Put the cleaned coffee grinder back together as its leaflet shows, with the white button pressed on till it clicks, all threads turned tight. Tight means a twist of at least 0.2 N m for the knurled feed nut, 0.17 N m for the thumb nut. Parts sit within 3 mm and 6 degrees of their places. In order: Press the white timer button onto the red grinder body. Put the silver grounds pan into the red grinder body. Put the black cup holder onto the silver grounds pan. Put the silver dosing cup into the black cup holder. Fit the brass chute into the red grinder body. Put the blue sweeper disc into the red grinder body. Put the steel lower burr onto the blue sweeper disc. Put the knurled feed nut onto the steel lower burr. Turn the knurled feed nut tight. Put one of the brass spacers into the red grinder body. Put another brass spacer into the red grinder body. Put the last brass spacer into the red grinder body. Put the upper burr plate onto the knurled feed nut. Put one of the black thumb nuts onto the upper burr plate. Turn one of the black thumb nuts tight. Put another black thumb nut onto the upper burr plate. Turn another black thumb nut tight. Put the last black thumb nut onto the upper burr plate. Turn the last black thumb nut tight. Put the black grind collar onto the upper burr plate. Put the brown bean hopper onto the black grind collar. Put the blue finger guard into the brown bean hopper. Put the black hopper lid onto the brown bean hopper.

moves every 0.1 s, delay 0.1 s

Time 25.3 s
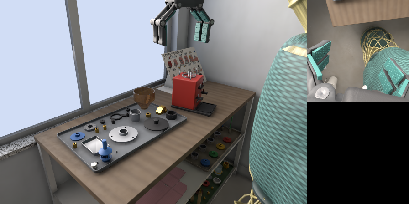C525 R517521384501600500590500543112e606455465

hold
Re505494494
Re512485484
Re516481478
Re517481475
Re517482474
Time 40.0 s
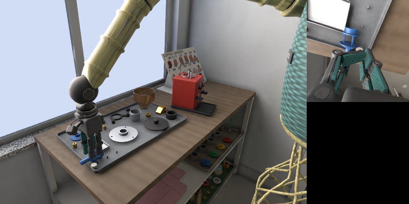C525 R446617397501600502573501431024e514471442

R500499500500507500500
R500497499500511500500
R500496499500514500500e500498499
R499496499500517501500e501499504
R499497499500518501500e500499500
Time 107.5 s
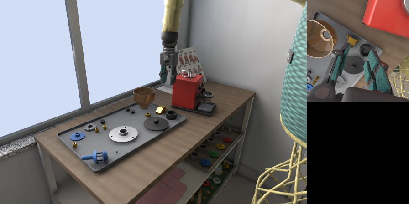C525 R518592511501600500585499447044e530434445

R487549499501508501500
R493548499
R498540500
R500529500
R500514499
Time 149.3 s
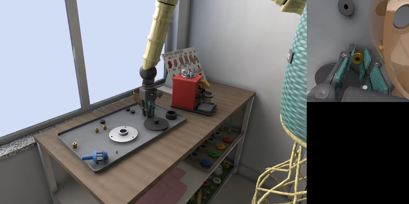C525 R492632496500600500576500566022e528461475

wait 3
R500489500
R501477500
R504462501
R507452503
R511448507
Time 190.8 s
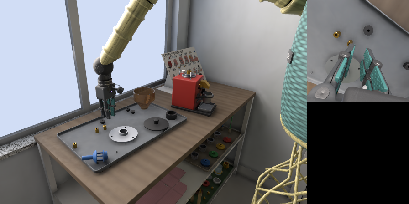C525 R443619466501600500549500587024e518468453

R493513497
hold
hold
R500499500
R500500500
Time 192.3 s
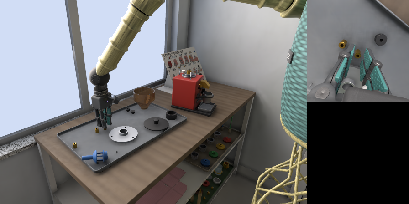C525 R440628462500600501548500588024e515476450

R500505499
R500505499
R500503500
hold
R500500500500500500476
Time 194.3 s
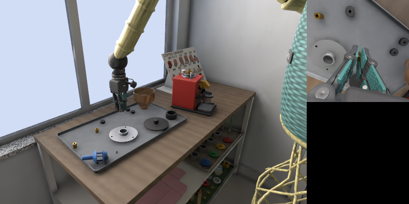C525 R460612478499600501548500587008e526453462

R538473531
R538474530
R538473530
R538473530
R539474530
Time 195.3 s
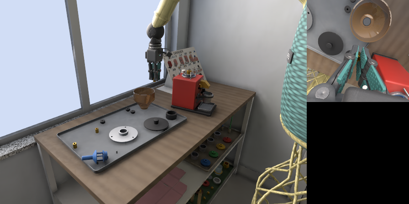C525 R502583512499600501548500588008e559422485

R539476531e540482520
R539477532e539483516
R539479532e538485514
R540484531e537489515
R539490531e534494516
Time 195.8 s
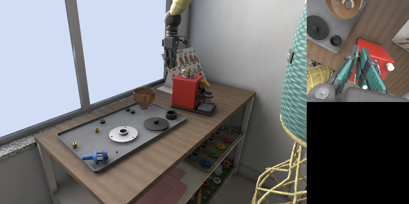C525 R522571528499600501548500588008e582412495

R529501523e520501513
R517509513e506505509
R506508506e499504504
Re498502501
hold
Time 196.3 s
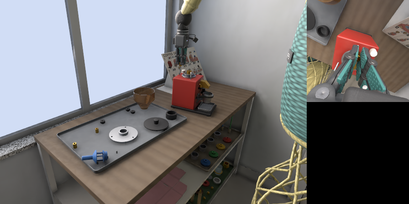C525 R537571540500600501548500588008e592412502

hold
hold
R500501499
R500502498
R500502498
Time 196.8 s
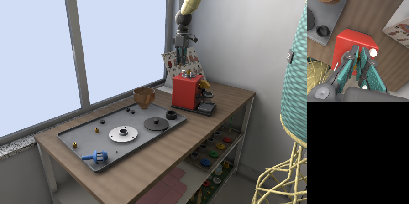C525 R537571540500600501548499588008e591412502

R500502499
R500503499
R500505499
R500505500
R500504500
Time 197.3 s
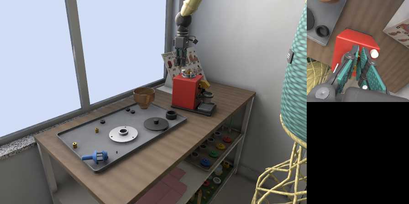C525 R538573540500600501548499588008e590413502

R500504499
R500505499
R500505499
R500505500
R500504500
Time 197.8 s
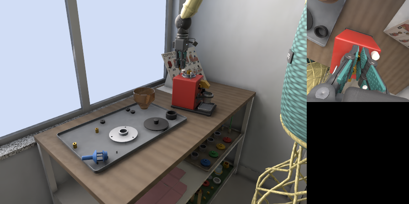C525 R538576540500600501548499588008e589415503

R500504499
R500504499
R500505499
R500505500
R500505500
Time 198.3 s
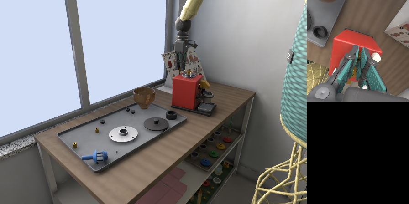C525 R538578540500600501548499588008e587416504

R500504500
R500504499
R500504499
R500505500
R500505500
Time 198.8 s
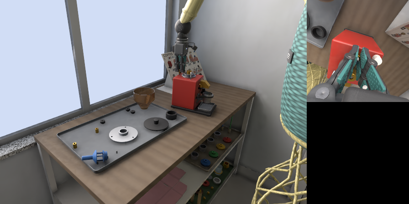C525 R538581540500600501548499588008e586418505

R500504499
R500504499
R500504499
R500503500
R500499500
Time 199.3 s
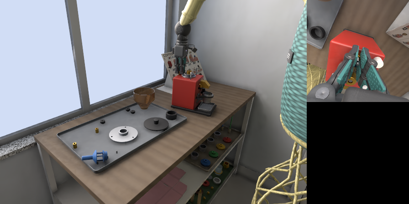C525 R538584540500600501548499588008e585420506

hold
hold
R500500499
hold
hold
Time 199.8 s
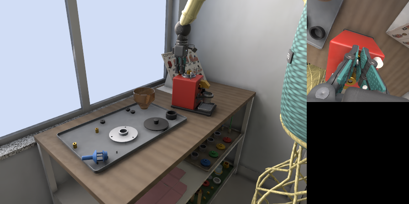C525 R538584540500600501548499588008e585420506

R500500500500500500511
hold
hold
R500499499
R500495499
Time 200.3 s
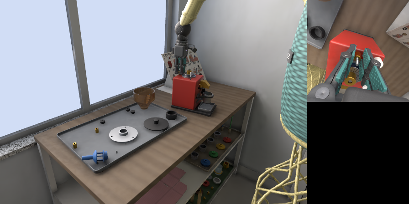C525 R538584540500600501548499588019e585420506

R500485499
R497475497
R488469489
R477471481
R466483474
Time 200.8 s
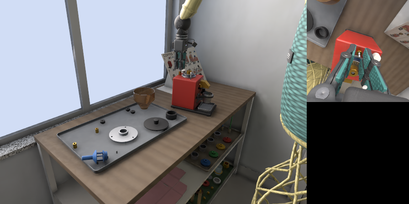C525 R535574538500600501548499588019e587414502

R460496470
R459507469
R461513470499500500503
R462517470
R462519471500500501500
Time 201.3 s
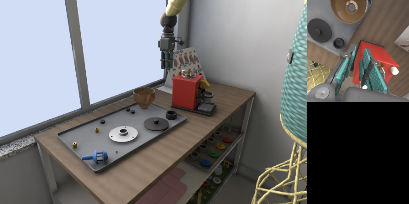C525 R515573522501600501548499588022e572414491

R462521471
R462521471
R463521471
R463521472
R463521472
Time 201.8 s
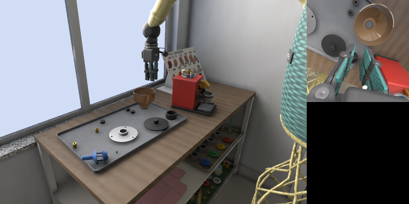C525 R494585506500600500548499588022e553425481

R463520471500500501503
R463520471
R463521471
R463521471e476526483
R463521472
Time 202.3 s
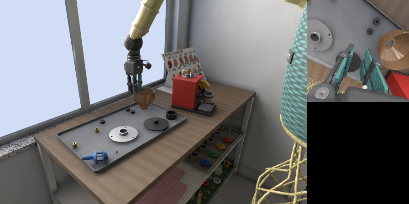C525 R473596490500600500548500588025e537438470

R463520472500501500500
R462520471
R462521471500500501500
R463521471
R463521472
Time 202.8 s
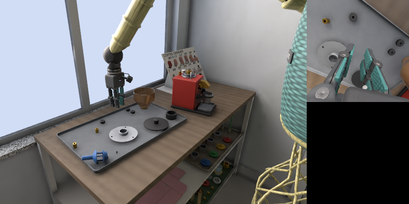C525 R453608474501600500548500588025e524455459

R463521472
R463521472
R467521475
R478521483
R489517492
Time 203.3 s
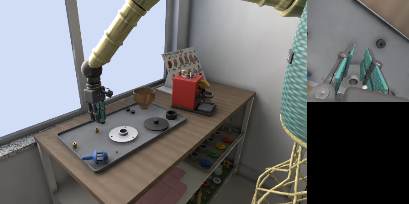C525 R433620459501600500548500588025e515475448

R497509498
hold
hold
hold
hold
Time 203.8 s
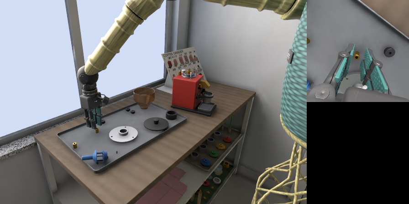C525 R430625457500600500548500588025e513481446

R502501499
R504502498
R504502498
R504502498
R504503498
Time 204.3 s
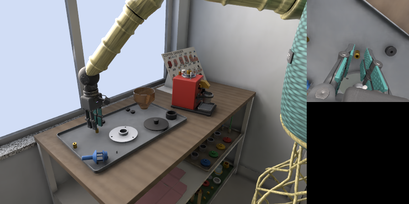C525 R431626456500600500548500588025e513480446

R503504498
R502505499
R501505499
R500505500
R500505500
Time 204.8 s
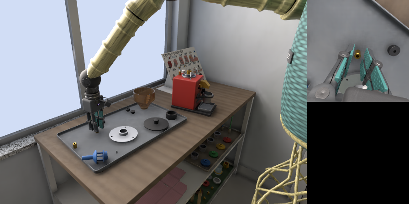C525 R432628455500600500548500588025e513481446

R500505500
R500504500
hold
hold
R500500499500500500475
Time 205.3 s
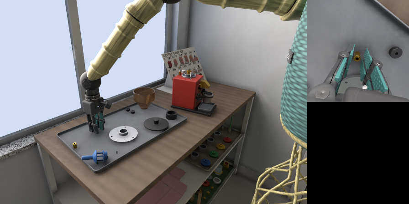C525 R432630456500600500548500588025e513483446

hold
hold
hold
hold
hold
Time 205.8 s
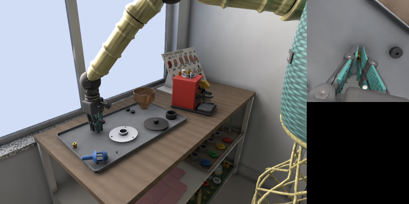C525 R432630455500600500548500588009e513483445

hold
R503491502
R507482505500501500500
R519476513
R533477520500502500500
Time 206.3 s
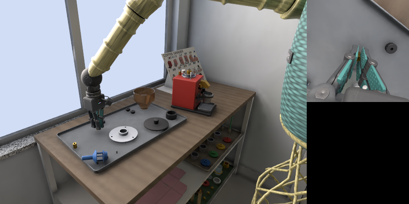C525 R435625457500600500549500587008e514479446

R539476525500503500500
R540477526500503499500
R540476526499503499500
R540476526499503499500
R541476526500503499500
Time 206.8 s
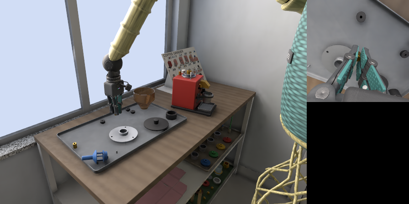C525 R456612471499600500553501584008e522457455

R541477526500503499500
R540476526500503499500
R540476527500503499500e525470522
R540477527500503499500
R540477526500504499500
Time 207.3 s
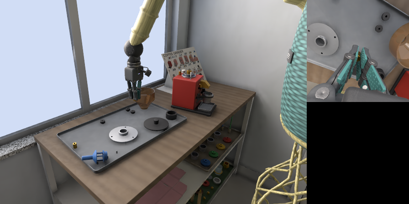C525 R478600485499600500558500581008e534439466

R541477526500504499500
R540476526500503499500
R540476526500503499500
R540477526500503499500
R540477526500503500500
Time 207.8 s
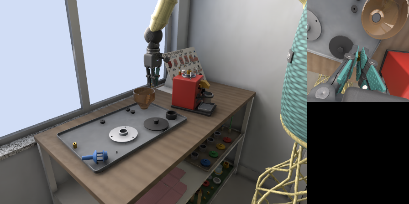C525 R500587500499600500563500577008e550424476

R539476526500503500500
R540476526500503499500
R540477526500503499500
R540478526500503499500
R540478527500503499500
